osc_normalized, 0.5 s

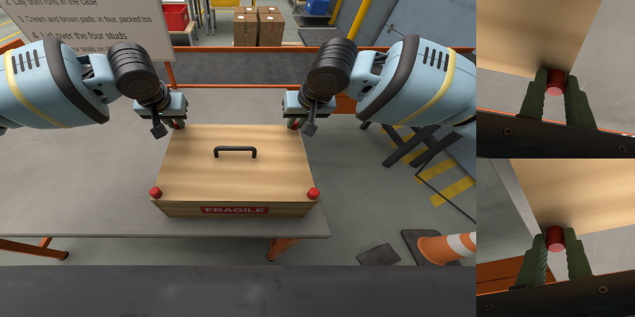R 581 -168 145, 36 -1 -93, 1 100 -1, 21. L 582 184 143, 39 -1 -92, 1 100 0, 21. Base. Head 0 53. Camera 195 0 486, 60 0 -80, 0 -100 0

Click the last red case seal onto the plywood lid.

[0.002, 0.000, -0.016, 0.000, 0.000, 0.000, 0.35, 0.002, 0.000, -0.015, 0.000, 0.004, 0.000, 0.35, 0.000, 0.000, 0.000, 0.000, 0.000]
